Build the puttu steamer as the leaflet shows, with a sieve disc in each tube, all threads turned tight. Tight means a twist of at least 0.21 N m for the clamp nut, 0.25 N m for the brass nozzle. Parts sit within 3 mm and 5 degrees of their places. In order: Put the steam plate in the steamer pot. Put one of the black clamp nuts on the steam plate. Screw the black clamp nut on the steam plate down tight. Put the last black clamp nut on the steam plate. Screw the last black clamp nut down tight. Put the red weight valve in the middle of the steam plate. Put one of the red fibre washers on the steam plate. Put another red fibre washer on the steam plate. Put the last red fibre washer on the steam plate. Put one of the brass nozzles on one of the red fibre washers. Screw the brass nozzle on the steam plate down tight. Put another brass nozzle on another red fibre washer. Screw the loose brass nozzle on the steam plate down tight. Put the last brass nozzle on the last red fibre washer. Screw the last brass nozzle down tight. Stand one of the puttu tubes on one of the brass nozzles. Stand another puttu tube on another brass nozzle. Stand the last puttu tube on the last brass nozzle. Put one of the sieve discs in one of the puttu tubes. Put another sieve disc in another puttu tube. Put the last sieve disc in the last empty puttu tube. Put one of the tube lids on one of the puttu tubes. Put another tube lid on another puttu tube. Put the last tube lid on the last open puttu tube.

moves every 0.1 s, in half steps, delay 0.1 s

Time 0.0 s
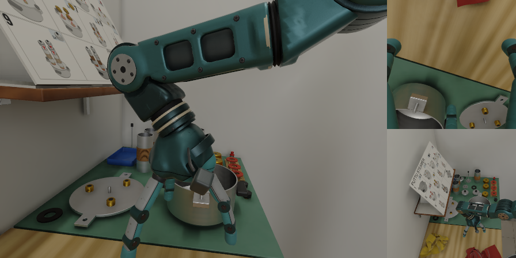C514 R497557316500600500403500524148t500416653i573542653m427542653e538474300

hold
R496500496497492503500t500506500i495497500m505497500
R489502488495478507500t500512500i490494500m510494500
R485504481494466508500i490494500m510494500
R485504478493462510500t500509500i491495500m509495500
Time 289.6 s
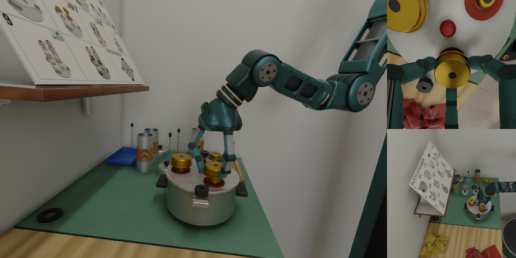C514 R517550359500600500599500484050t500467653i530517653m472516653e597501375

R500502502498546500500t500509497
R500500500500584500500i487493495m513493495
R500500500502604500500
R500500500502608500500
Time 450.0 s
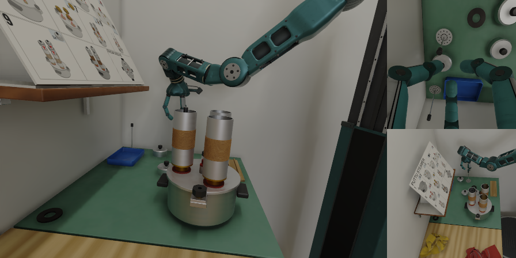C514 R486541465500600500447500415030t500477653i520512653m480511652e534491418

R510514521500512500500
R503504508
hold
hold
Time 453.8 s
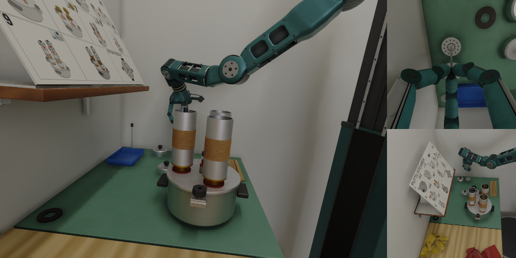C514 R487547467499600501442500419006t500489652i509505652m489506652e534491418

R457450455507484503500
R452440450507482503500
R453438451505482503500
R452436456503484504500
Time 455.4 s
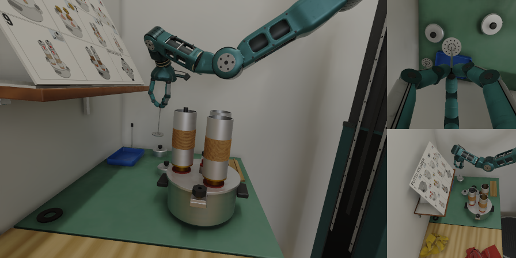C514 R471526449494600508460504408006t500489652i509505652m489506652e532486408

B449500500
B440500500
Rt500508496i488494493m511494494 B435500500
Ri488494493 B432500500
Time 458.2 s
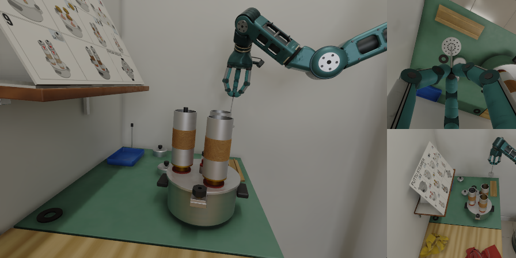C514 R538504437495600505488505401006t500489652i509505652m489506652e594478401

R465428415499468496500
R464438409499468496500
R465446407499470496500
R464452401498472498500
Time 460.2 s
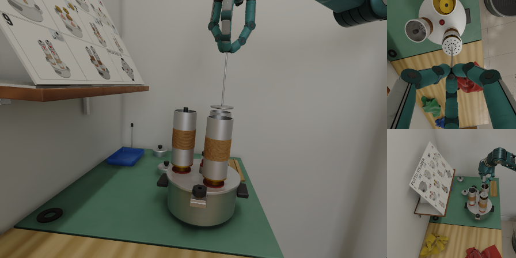C514 R516481359500600500567500425007t500489652i509505652m489507652e585454361

R502512500500500502500i488495494
R502522500i488495494
R500526500500500502500i487495493
R500524500i487495493
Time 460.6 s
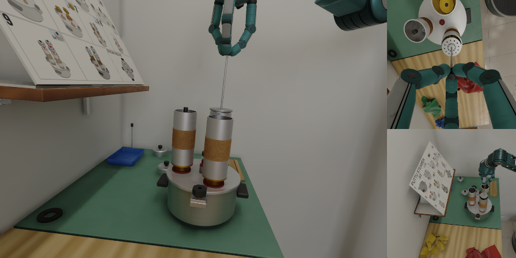C514 R517484359499600500566501425007t500489652i509505653m489507652e586457361

R500522500t500509495i487494492m512493493
R500522500t500510495i485493491m514492492
R500522500t500511494i484492490m515491491
R500520500t500508496i488495493m511493494
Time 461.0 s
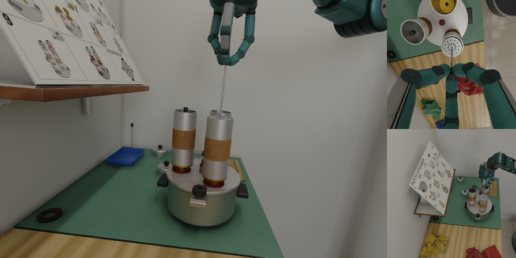C514 R517489359499600500567501425006t500489652i509505652m489506652e587461361

R500512500i488495493
Ri488495493
Ri488495493
Ri488495493
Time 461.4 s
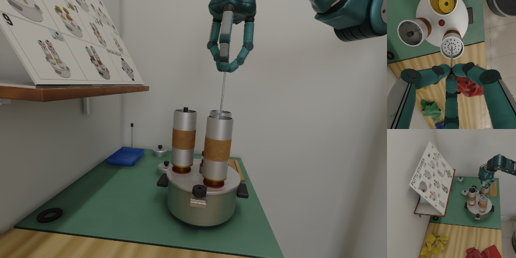C514 R517491359499600500566501425007t500489652i509505652m489507652e587462361

R500502500i488495493
R500520500i488495493
R500540502i488495493
R502556502i488495493
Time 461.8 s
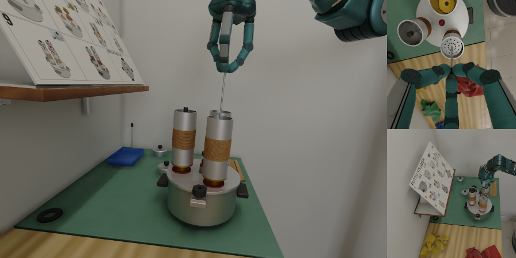C514 R517494359499600500566501425007t500489652i509505652m489507652e588464361

R500564500i488495493
R500566500i488495493
R500566500i488495493
R502558500i488495493
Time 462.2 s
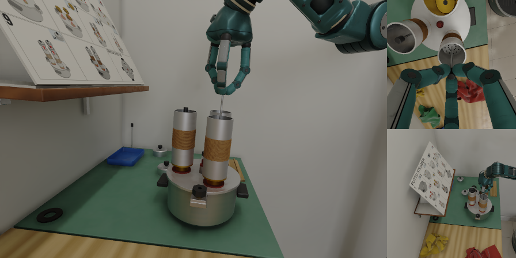C514 R517507359499600500566501425007t500489652i509505652m489507652e590470362

R502548500i488495493m512493493
R500536500i488495493
R500526500t500506497i491496495m509495495
R500512500t500502499i497499499m503498499
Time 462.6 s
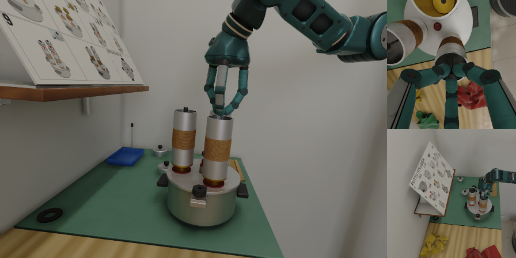C514 R517516359499600500566501425007t500489652i509505652m489507652e592473362

Rt500499500i501500500m499500500
Rt500499500m499501500
Rt500498500i501501500m498501500
Rt500498500i502501500
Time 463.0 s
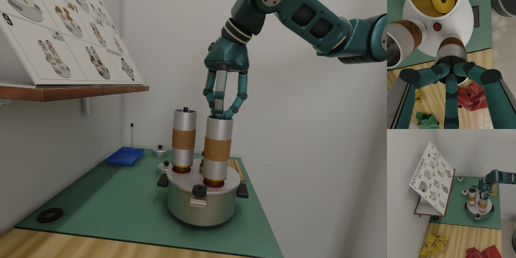C514 R517517359499600500566501425010t500487653i511506653m487508653e592473362

Rt500497500i503502500m497502500
Rm498501500
Rt500498500m500500499
Ri502501500m501500500
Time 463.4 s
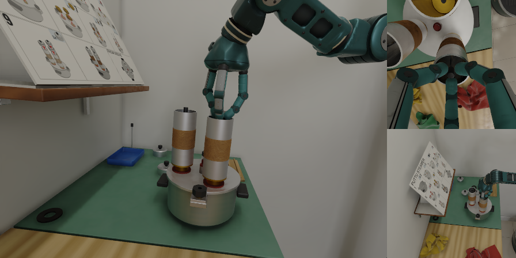C514 R517517359499600500566501425016t500484653i514508653m485509652e592473362

R500498500t500499500
R500486500
R500470500
R500462500
R500466500
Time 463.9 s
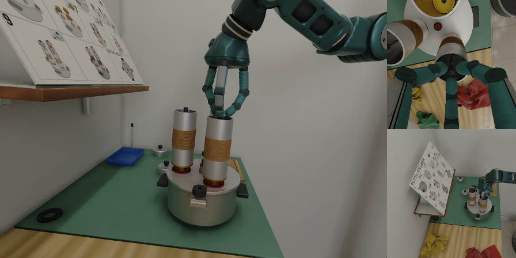C514 R517514359499600500566501425017t500483653i515509653m485508652e591472362

R500480500
hold
hold
R500500500
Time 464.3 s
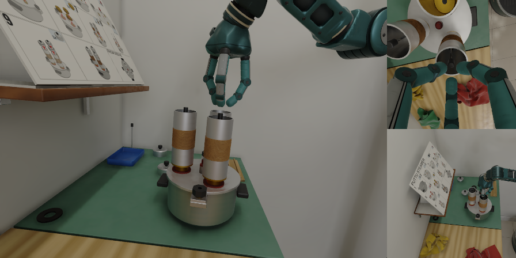C514 R517510359499600500566501425017t500483653i515509653m485508652e590471362

R501498504t500497500i502501500m498501500
R503486520503500504500t500492500i506504500m493504500
R505474540508500509500t500493500
R506464566513500516500m495503500
R505458588518498519500
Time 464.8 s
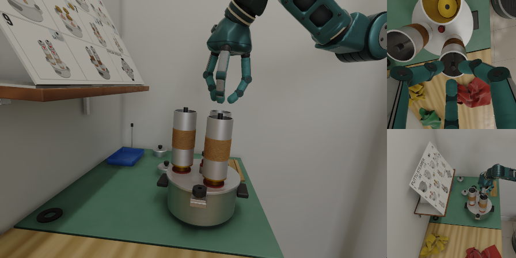C514 R517506364494600503566506426030t500476653i520511653m480512652e592475365

R506458603518496519500
R507458606518496519500
R507460606518498519500
R504460605517498517500
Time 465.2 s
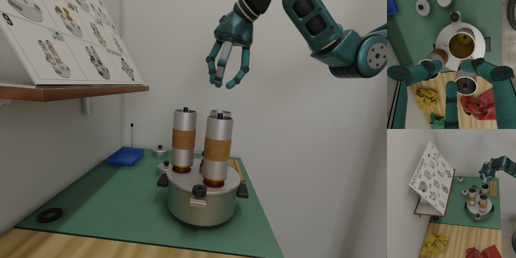C514 R518498385480597515566525429032t500476653i521512653m479512652e596484373

R504462605517496515500
R506462605515496516500
R509462606515498516500
R507462606513498516500
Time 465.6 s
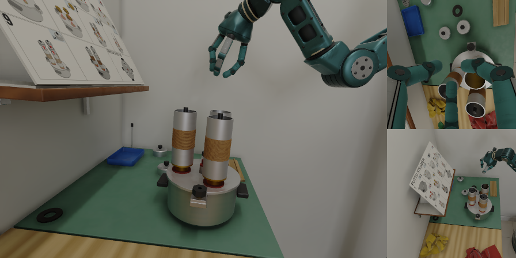C514 R519489407468591525563540434032t500476653i521512653m479512652e598488383

R507462606513498516500
R507462606515498514500
R508462604515500514500
R508464604513500516500
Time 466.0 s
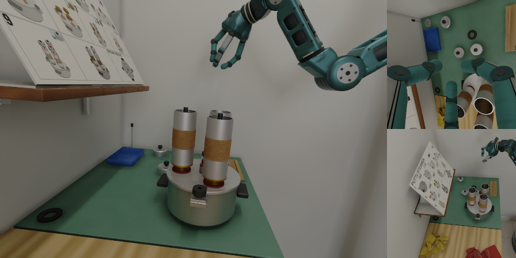C514 R520481429459585533560552439032t500476653i521512653m479512652e600489394

R507466606515498516500
R506468603515498516500
R504476582515500516500
R504486558513500514500
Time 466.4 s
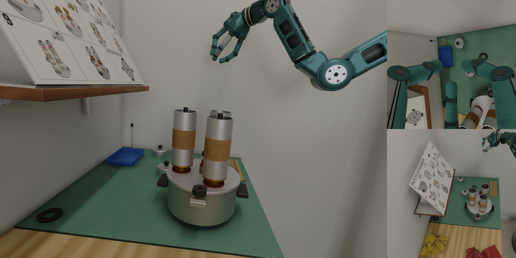C514 R521474451450576541554564445032t500476653i521512653m479512652e603490404

R501496530508500509500
hold
hold
hold
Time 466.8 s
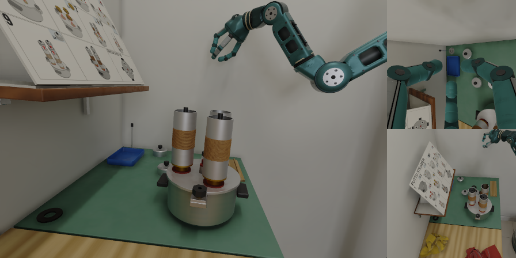C514 R521473457446572544550569448032t500476653i521512653m479512652e605491406

hold
hold
B503500500
B512500500
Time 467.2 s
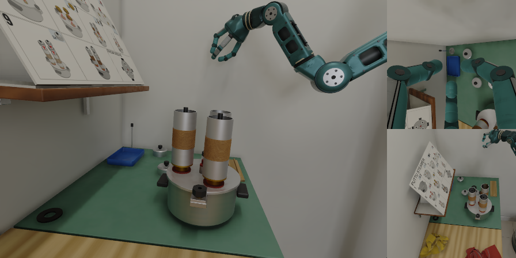C514 R521473457446572544550570448032t500476653i521512653m479512652e604491405

B525500500
B539500500
B550500500
B560500500
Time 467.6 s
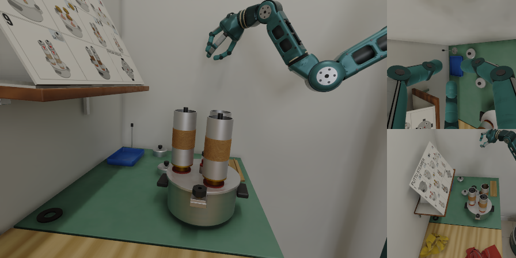C514 R511472457446571544550570449032t500476653i521512653m479512652e590491406

B565500500
B567500500
B566500500
B562500500
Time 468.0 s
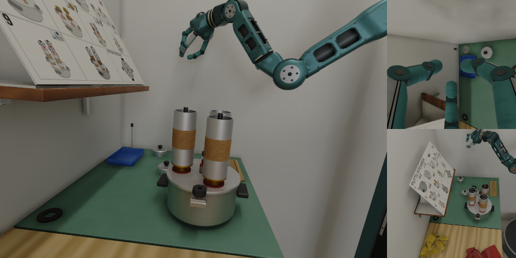C514 R483473458446572544550569448032t500476653i521512653m479512652e563491407

B555500500
B545500500
B534500500
B520500500
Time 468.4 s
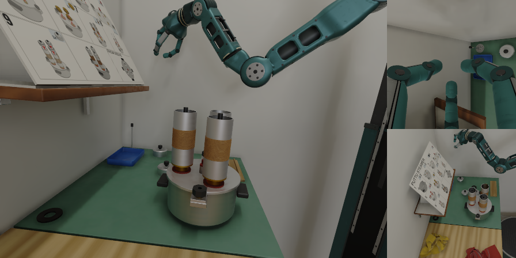C514 R461474459446572544550569448032t500476653i521512653m479512652e544491408

hold
hold
hold
hold
